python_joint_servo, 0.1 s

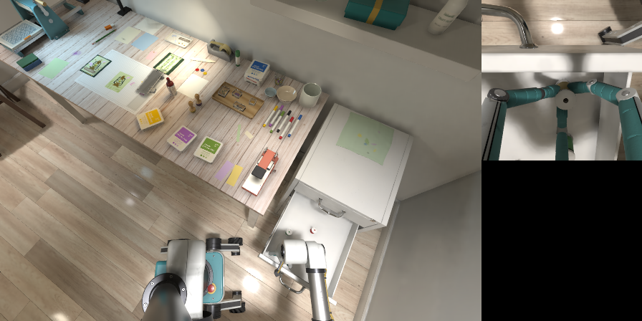R joints 79 15 -90 103 -119 89 151, 421 84 41, 1 0 -100, -45 89 -1, 10, tips 0 -7 199, 12 7 199, -12 7 199. Torso joints 141. Base. Camera 244 57 1139, 1 42 -91, 100 -3 0
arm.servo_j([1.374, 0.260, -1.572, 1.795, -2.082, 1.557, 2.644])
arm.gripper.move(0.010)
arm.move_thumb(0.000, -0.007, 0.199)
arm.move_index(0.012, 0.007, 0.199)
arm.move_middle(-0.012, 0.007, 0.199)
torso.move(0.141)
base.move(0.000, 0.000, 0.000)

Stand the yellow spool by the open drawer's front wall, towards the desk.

arm.servo_j([1.361, 0.263, -1.580, 1.787, -2.088, 1.543, 2.631])
arm.gripper.move(0.000)
arm.move_thumb(0.000, 0.004, 0.194)
arm.move_index(-0.006, -0.001, 0.192)
arm.move_middle(0.006, -0.001, 0.192)
